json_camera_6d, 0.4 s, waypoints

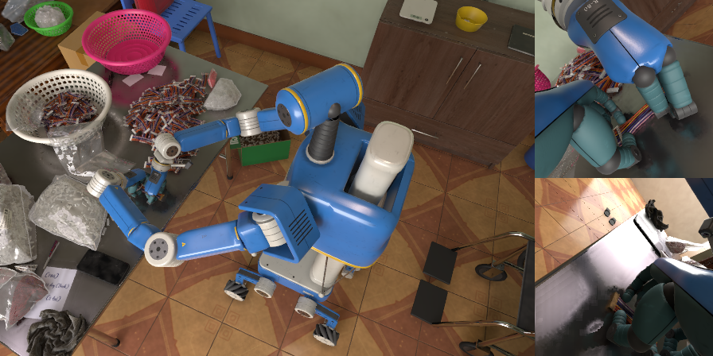R -408 70 1354, -18 49 85, -45 73 -52, 8, tips 17 29 106, 18 60 107, 6 45 65. L -465 42 1368, -2 50 86, -46 77 -45, 9, tips 17 -29 107, 18 -61 108, 6 -44 65. Base. Camera 1947, 4 -53 -85
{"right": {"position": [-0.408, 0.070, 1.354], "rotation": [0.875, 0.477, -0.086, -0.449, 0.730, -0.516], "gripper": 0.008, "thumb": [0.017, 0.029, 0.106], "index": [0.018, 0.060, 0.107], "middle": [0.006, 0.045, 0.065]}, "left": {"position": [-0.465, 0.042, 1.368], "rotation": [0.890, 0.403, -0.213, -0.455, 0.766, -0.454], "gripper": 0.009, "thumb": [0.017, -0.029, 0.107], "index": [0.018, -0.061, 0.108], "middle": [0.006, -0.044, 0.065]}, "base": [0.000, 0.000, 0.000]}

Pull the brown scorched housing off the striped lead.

{"right": {"position": [-0.394, 0.078, 1.355], "rotation": [0.873, 0.477, -0.098, -0.456, 0.729, -0.511], "gripper": 0.005, "thumb": [0.018, 0.030, 0.105], "index": [0.019, 0.056, 0.106], "middle": [0.006, 0.044, 0.067]}, "left": {"position": [-0.472, 0.040, 1.370], "rotation": [0.890, 0.406, -0.206, -0.455, 0.765, -0.456], "gripper": 0.000, "thumb": [0.016, -0.030, 0.105], "index": [0.019, -0.053, 0.105], "middle": [0.006, -0.044, 0.063]}, "base": [0.000, 0.000, 0.000]}
